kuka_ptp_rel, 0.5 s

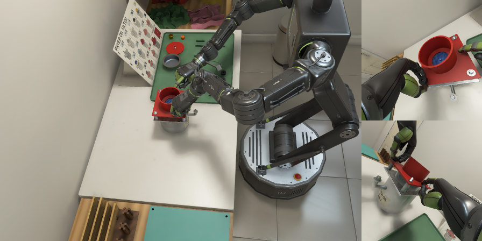R joints 54 23 -81 84 -3 -18 65, 570 67 875, 41 41 -81, 58 57 58, 0, tips 33 78 94, 28 110 121, 6 40 64, -10 38 58, -22 38 55. L joints 101 46 -120 106 50 -64 94, 535 238 924, -1 1 -100, -95 -31 0, 21, tips 16 -30 124, 23 -66 124, 6 -66 124, -10 -40 62, -21 -39 55. Torso joints 446. Base. Camera 331 1073 2087, 15 -56 -82, -99 -12 -9

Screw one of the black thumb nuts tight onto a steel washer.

R: PTP_REL {A1 -0.20, A2 -0.10, A3 0.10, A4 -0.19, A5 -0.19, A6 0.12, A7 -0.01}
L: PTP_REL {A1 -4.63, A2 -13.13, A3 5.72, A4 -11.01, A5 11.54, A6 -27.68, A7 34.07}
L: GRIP(22.5)
L: SET_thumb({thumb_x -1.0, thumb_y 1.2, thumb_z 0.0})
L: SET_index({index_x -0.1, index_y -0.1, index_z 0.0})
L: SET_middle({middle_x 0.6, middle_y -0.9, middle_z 0.0})
L: SET_little({little_x -0.4, little_y -0.4, little_z 1.0})
SET_torso({t1 1.4})
